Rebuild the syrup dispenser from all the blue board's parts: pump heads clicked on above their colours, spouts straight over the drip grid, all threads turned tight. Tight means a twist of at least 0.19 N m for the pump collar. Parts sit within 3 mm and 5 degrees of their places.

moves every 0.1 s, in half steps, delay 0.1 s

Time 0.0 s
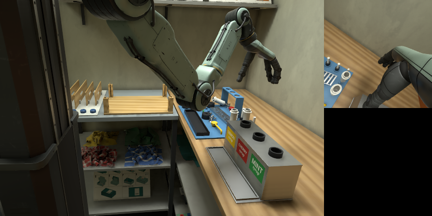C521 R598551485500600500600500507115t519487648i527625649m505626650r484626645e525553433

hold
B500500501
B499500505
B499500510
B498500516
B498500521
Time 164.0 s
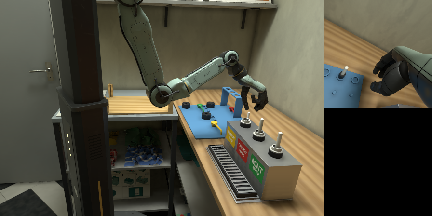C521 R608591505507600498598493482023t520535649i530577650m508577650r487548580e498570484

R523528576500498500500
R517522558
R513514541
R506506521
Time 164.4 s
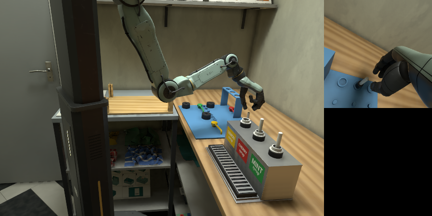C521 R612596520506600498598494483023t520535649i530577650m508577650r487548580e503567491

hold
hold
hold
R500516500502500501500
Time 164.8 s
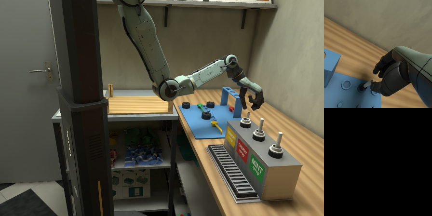C521 R613598524506600498598493483023t520535649i530577650m508577650r487548580e504566492

R497530500
R497532500503500500500
R500526500
R500520500
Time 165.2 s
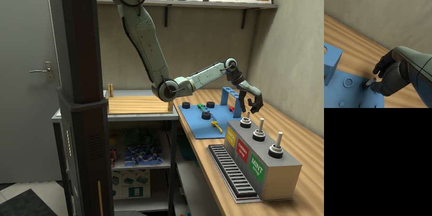C521 R613603525506600499598494483023t520535649i530577650m508577650r487548580e503567491

R500516500
R500510500
hold
hold
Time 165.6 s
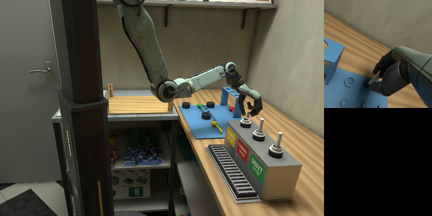C521 R613606525506600500598494483023t520535649i530577650m508577650r487548580e502567491

hold
Rt500505500i500495500m500497500
Rt500507500i500494500m500495500
Ri500494500m500495500
Rt500506500i500493500m500495500
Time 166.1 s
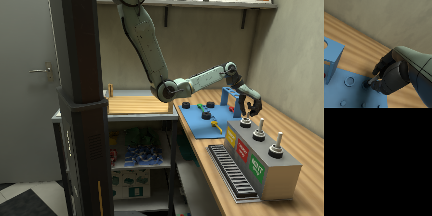C521 R613606524506600500598494483014t520540649i530572650m508573650r487548580e502567491

Rt500506500i500494500m500495500
Rt500506500i500493500m500495500
Rt500506499i500494499m500495500
Rt500504499i500497499m500499499
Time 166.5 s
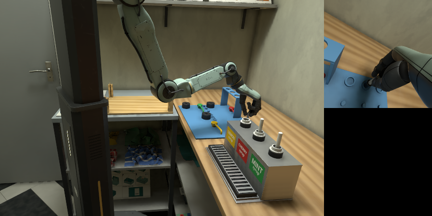C521 R613606524506600500598494483003t520545650i531566651m508569650r487548580e502567491

R500500500t500507497i499497498m500497498r500500498
Rt501511496i499497498m500496497r500500496
R500490500t501511496i499496498m500495497
R500476500m500494498r500500496
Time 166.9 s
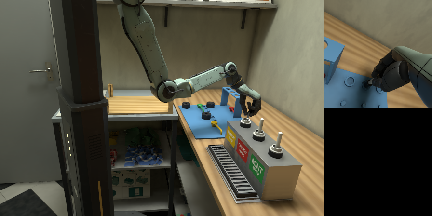C521 R613606524506600500598494483001t520547649i531565650m508569650r487548577e502567491

R493462489i499495499r500500497
R484452469498500499500r500500497
R472446449498502496500m499494497r500500497
R462442433499502494500
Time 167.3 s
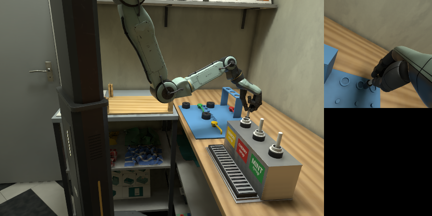C521 R611597520507600499598493483000t520547649i531564650m508568650r487548573e501568490

R457440423498500493500r500501497
R455440419498500490500
R456442418498502490500r500501497
R456444418496502492500
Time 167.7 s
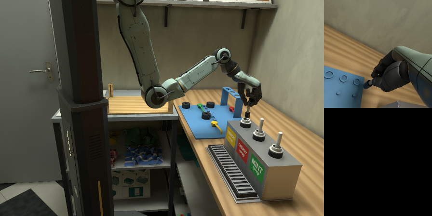C521 R601584503515599499597485483000t520547648i531563650m508568650r487549570e491571483

R455446419498502490500t500509497r500501498
R455448416498502490500
R453450415496500492500
R453452415496502492500r500502499
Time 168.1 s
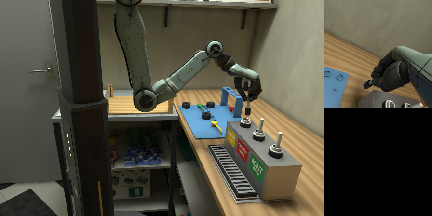C521 R593573487521598498596479482000t520547648i531563650m508568649r487550568e482574478

R455456416496502492500
R460464423498500493500
R467478437497502495500
R476494454497502497500
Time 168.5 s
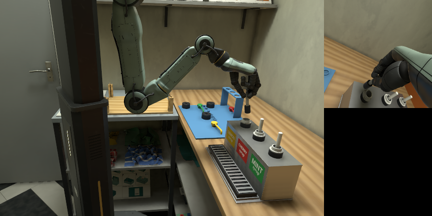C521 R583563469528596496594472482000t520547648i531563650m508568649r487552567e474574475

R484504472498500499500
hold
hold
hold
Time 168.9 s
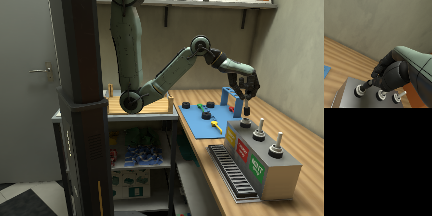C521 R580563462530595495594470482000t520547648i531563650m508568649r487552567e470575475

R499516502500502497500
R499528504499502494500t499509497
R499526504
R497518503500500500500
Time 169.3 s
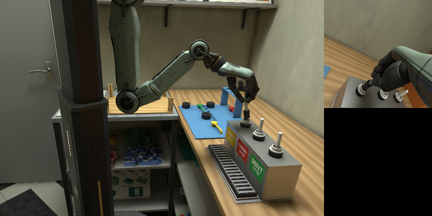C521 R580567462531595495593468481000t520547648i531563650m508568649r487552567e466575476

R497508500500500503500
R500502500502500504500
R504500498504500508500
R508500496503500513500
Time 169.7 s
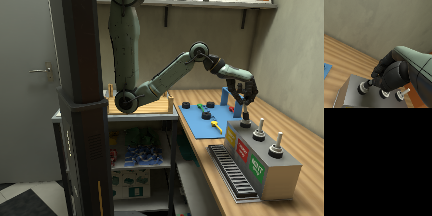C521 R579568463529596495594471481000t520547648i531563650m508568649r487552567e465575476

R513498497503500515500
R514498499504500517500
R518502497503500518500
R518506497502500520500
